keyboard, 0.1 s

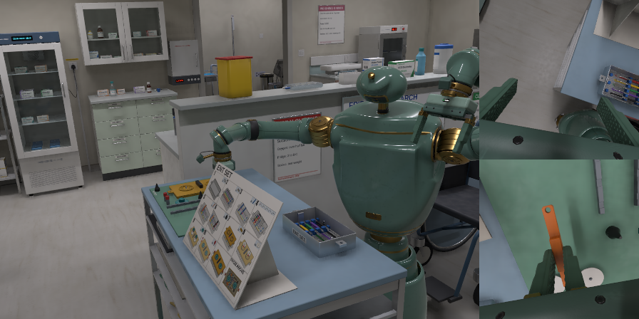R -88 575 1502, -1 100 0, -38 -1 92, 13. L 481 290 1016, -39 90 -22, -50 -1 87, 110. Base. Camera 679, -1 29 96, 100 5 0

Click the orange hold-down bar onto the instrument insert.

R> d24 s9 x13
